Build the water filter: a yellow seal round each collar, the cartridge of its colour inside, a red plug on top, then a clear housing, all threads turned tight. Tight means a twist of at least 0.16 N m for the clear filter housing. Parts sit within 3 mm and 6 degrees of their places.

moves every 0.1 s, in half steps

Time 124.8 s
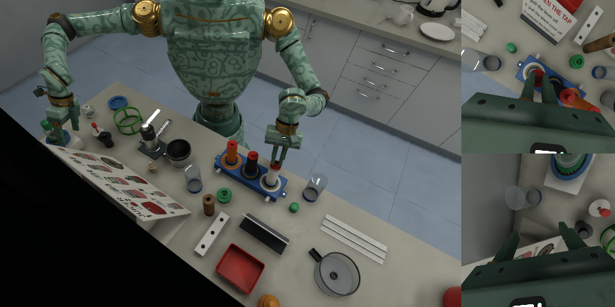C556 R359684396481594471504531595080e348632480 L541684367492592462402500521014e585673434

L502510500
L502516502
L500518502
L500520500
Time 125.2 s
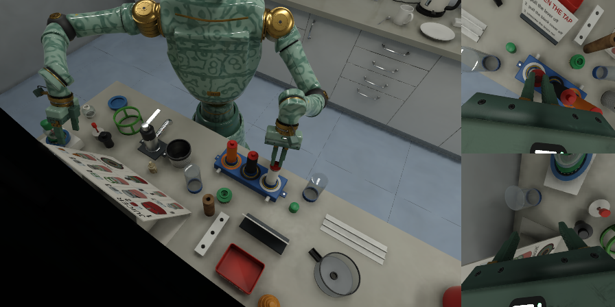C556 R359684396481594471504531595080e348632480 L541685367492592462402500521014e585674435

L502520500
L502522500
L502522502
L502522502
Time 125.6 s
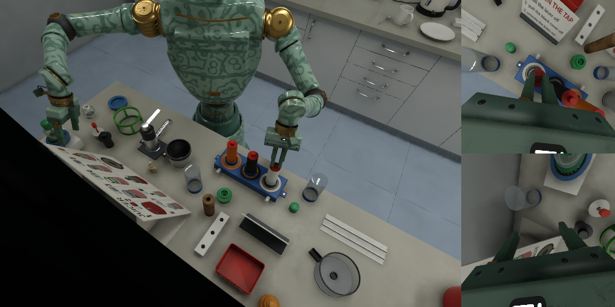C556 R359684396481594471504531595080e348632480 L541687367492592461402500521014e584675436

L502522500
L502526500
L502528500
L502528502504500500500
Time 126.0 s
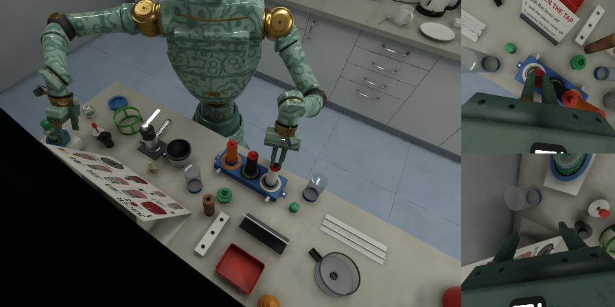C556 R359684396481594470504531595080e348632480 L541687367492592461402500520014e584675436

hold
hold
L502528500
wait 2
L502504498504500500500
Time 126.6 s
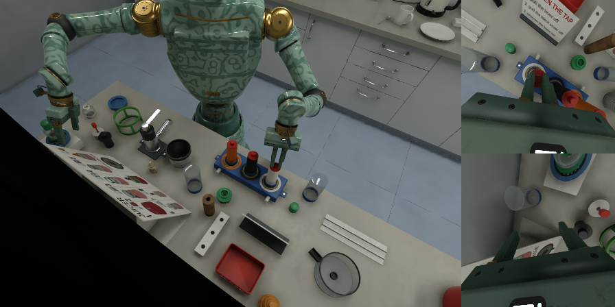C556 R359684396481594470504531595080e348632480 L541687367492591460402500520014e584676436

L502506500506500500520
hold
hold
L498504502
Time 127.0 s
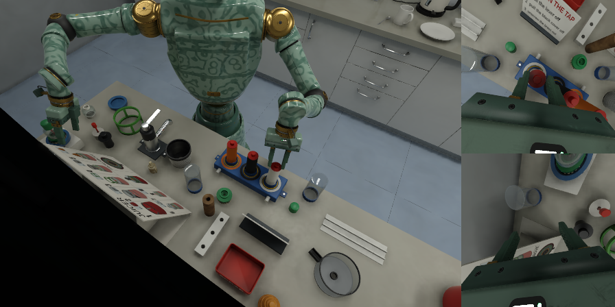C556 R359684396481594471504531595080e348632480 L541687367492592462402500520034e585675436

hold
hold
L496480506502500500500
L484456508506498500500
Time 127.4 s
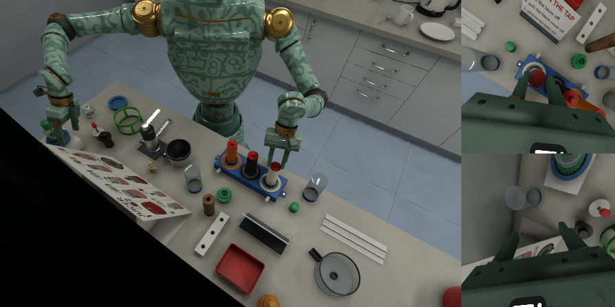C556 R359684396481594471504531595080e348632480 L541686367492592463402500520034e585674435

L454442507510492500500
L426444508516488498523
L404452507518488498500
L396466503520486497531
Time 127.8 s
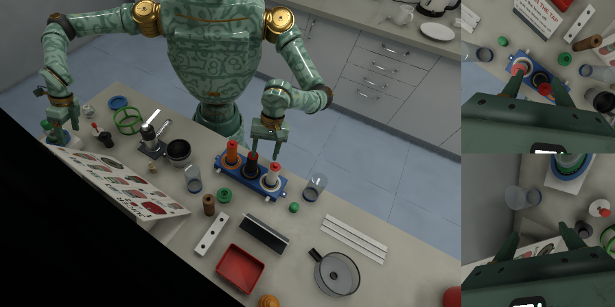C556 R359684395481594471504531595080e348632480 L527675368496596471401500513057e580658421

L394492501520486499500
L392514499518486500500
L390528499516486502500
L392534497516486502500
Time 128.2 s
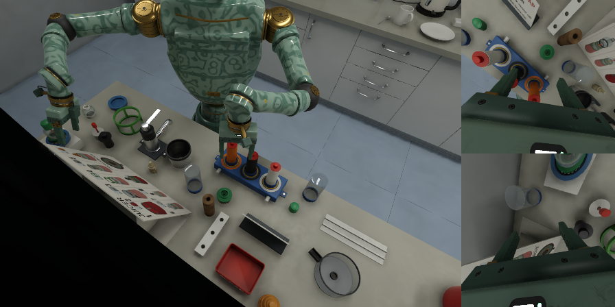C556 R359684395481594471504531595080e348632480 L504676368501599484400501501080e562649411

L392534497516486502500
L392532499514486502500
L398530499512488504500
L408526499512488504500
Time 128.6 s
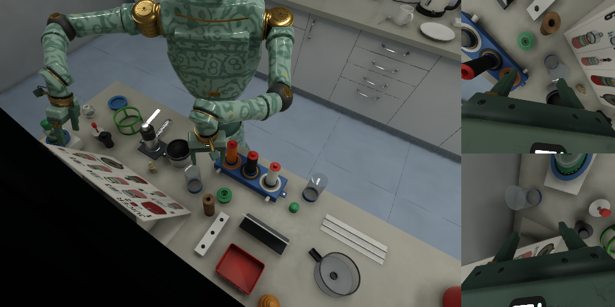C556 R359684395481594471504531595080e348632480 L485682367502600493400501492080e539648410

L426522498510490504500
L444520500506494504500
L470514501502496504500
hold
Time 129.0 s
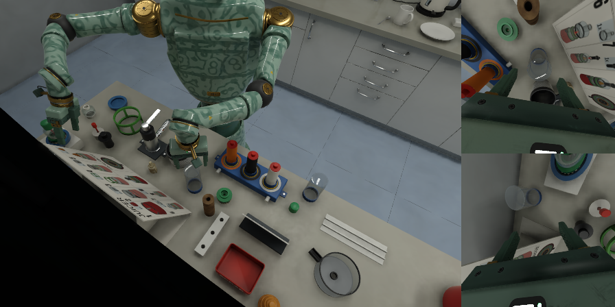C556 R359684395481594471504531595080e348632480 L470687366501600500401501485080e525646412

hold
hold
hold
hold
hold
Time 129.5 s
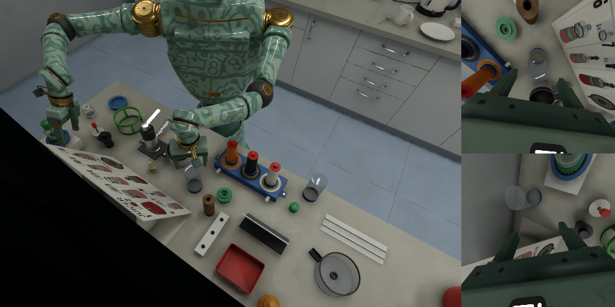C556 R359684395481594471504531595080e348632480 L470687366500600500401500485080e525646412

L500518498
L500538496
L500548496
L500546496
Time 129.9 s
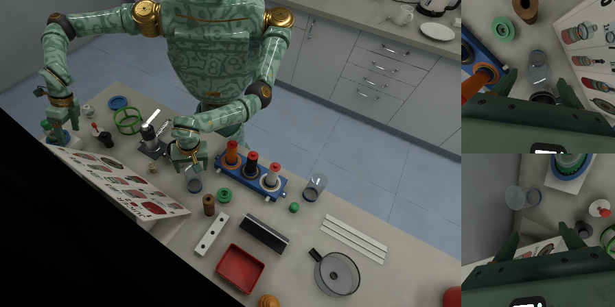C556 R359684395481594471504531595080e348632480 L470694365500600500401500485080e525649413

L500544498
L500538500
L500530502
L500520502
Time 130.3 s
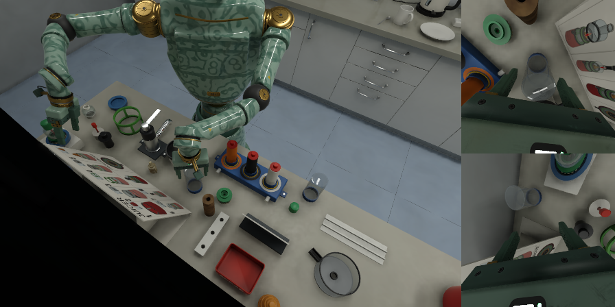C556 R359684395481594471504531595080e348632480 L470702365500600500401500486080e524653414

L500510502
hold
L500500500
L502500500500500500468
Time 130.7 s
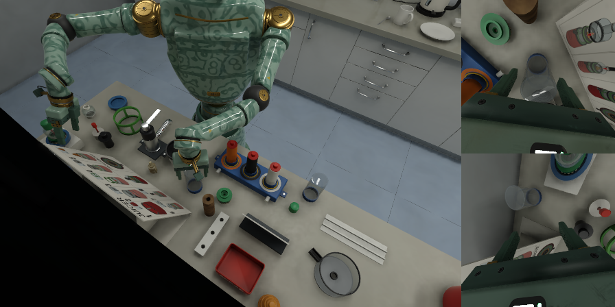C556 R359684395481594471504531595080e348632480 L470703365500600500401500485080e524653414

hold
hold
hold
hold
hold
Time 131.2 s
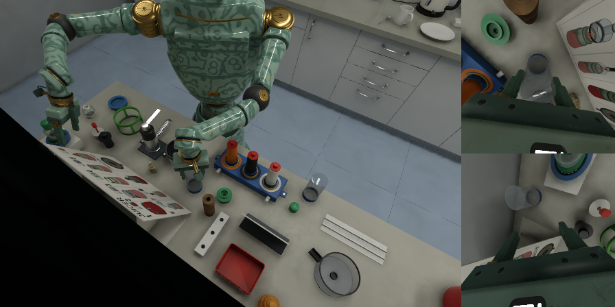C556 R359684395481594471504531595080e348632480 L470703365500600500401500485056e524653414

L506474502
L514448504500498500500
L532430507500496500500
L550420511502494500500
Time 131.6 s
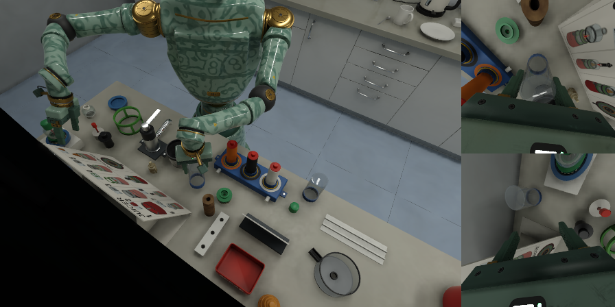C556 R359684395481594471504531595080e348632480 L475693366500600499401499484056e528652412

L562412512502492498500
L564410514502492498500
L562410514502494500500
L562412516502494500500
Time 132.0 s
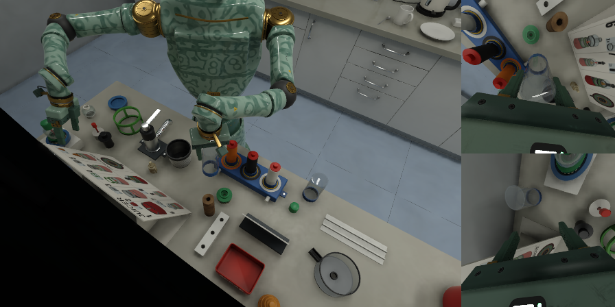C556 R359684395481594471504531595080e348632480 L488674369500600500402499478056e543643408

L571422522502492498500e582430494
L581432526502492498500
L591448530502492500500
L593462529500494500500e599456521
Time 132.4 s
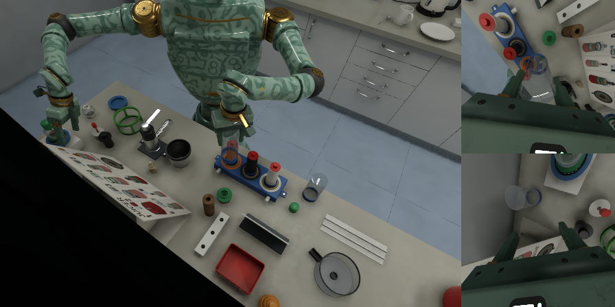C556 R359684395481594471504531595080e348632480 L505662374500600500404500472056e562631409

L591472528500494500500
L581480526502494500500
L567488520
L550494515502496498500
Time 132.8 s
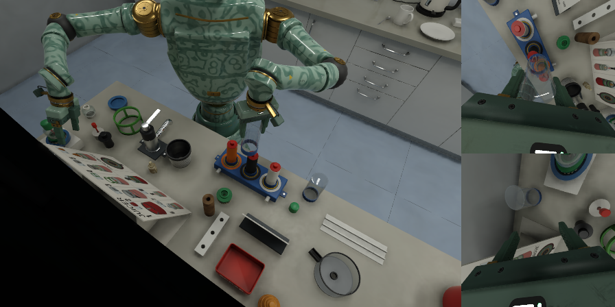C556 R359684396481594471504531595080e348632480 L520658379499600500405499469056e579626414

L528498509
hold
hold
hold
